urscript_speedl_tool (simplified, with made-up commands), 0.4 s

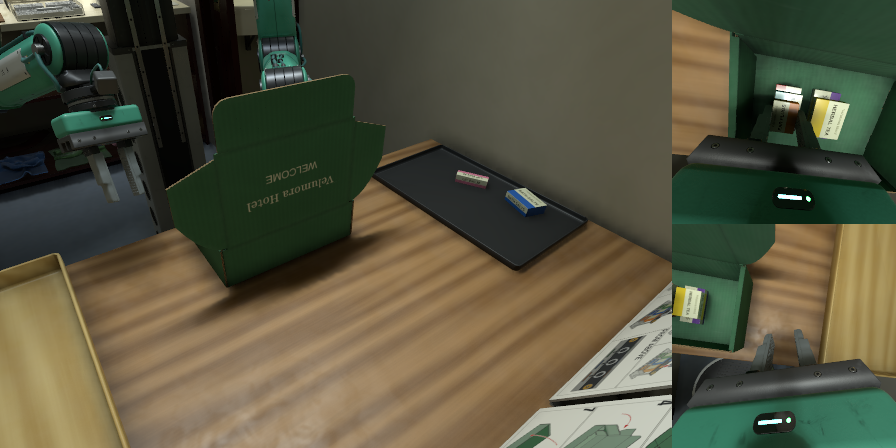R -310 368 553, 27 88 -38, -58 -17 -79, 30. L -52 465 680, 11 98 -18, -82 -1 -57, 34. Base. Camera 1279, 2 61 80, 100 -4 0

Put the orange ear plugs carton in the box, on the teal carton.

right: speedl(in_tool([0.000, 0.000, 0.000, 0.00, 0.00, 0.00]), a=5)
right: rq_move(184)
left: speedl(in_tool([0.000, -0.002, -0.001, 0.00, 0.00, 0.00]), a=5)
left: rq_move(154)
set_base([0.000, 0.000, 0.000])
